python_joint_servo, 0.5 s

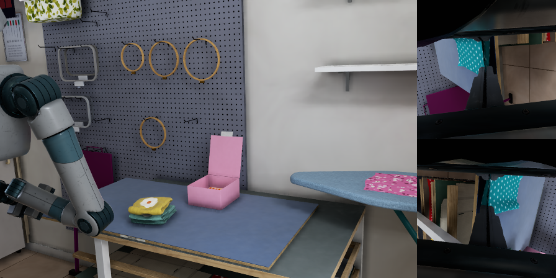R joints 15 14 -94 122 -37 -102 -6, 332 38 51, 76 9 -64, 65 -3 76, 2. L joints 19 37 -103 133 -42 -95 7, 329 112 51, 79 -10 -60, -61 -6 -79, 2. Torso joints 749. Base. Camera -732 -1299 657, 84 50 -20, 50 -86 -4
right.servo_j([0.254, 0.252, -1.644, 2.133, -0.652, -1.773, -0.096])
right.gripper.move(0.002)
left.servo_j([0.334, 0.645, -1.793, 2.320, -0.731, -1.653, 0.131])
left.gripper.move(0.002)
torso.move(0.749)
base.move(0.000, 0.000, 0.000)

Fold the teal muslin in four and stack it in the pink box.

right.servo_j([0.290, 0.234, -1.498, 2.234, -0.383, -1.845, -0.195])
right.gripper.move(0.000)
left.servo_j([0.419, 0.659, -1.697, 2.439, -0.397, -1.684, 0.061])
left.gripper.move(0.000)
